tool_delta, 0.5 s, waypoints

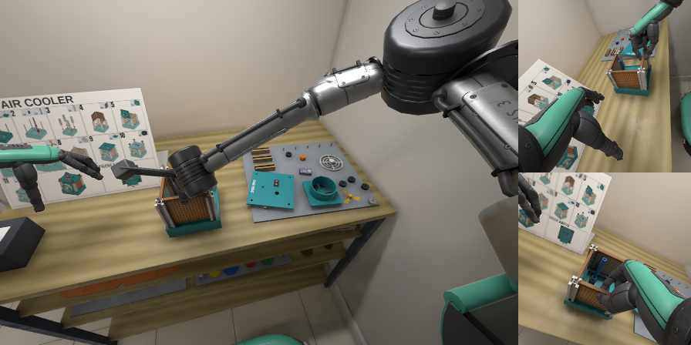R -178 403 318, -25 97 -3, -16 -1 99, 0, tips 15 38 124, 16 55 125, 6 45 63, -10 43 56, -22 42 51. L -424 359 303, 14 98 -10, -59 0 -80, 96, tips 15 12 123, 21 -106 124, 4 -106 125, -13 -107 122, -28 -104 102. Base. Head -14 41. Camera 551, 1 70 71, 100 -1 0

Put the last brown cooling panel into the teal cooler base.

R498500508500500500501t499500500i500499500m500500500r500499500l500500500 L500500500 B500500500 E500500
